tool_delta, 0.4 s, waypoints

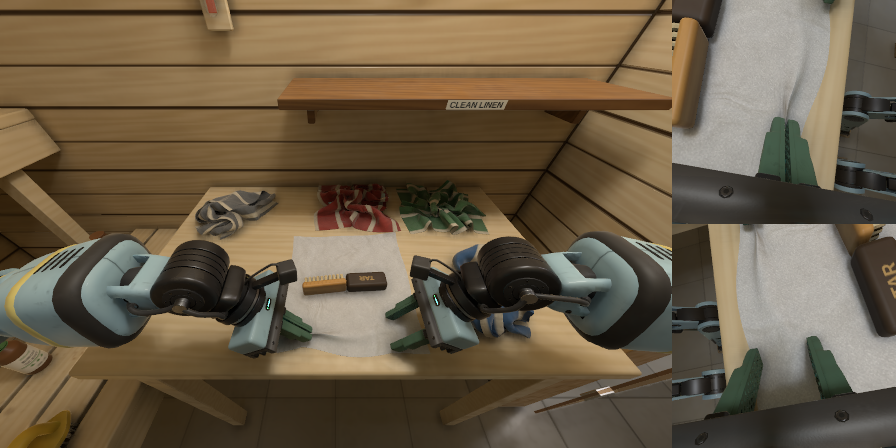R 108 407 172, -57 82 0, 0 0 100, 44. L -57 407 166, 58 82 1, 0 1 -100, 2. Base. Head 0 42. Camera 1223, 0 67 74, 100 0 0

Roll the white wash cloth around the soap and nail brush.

R498500503500499500490 L498500502499500500500 B500500500 E499500
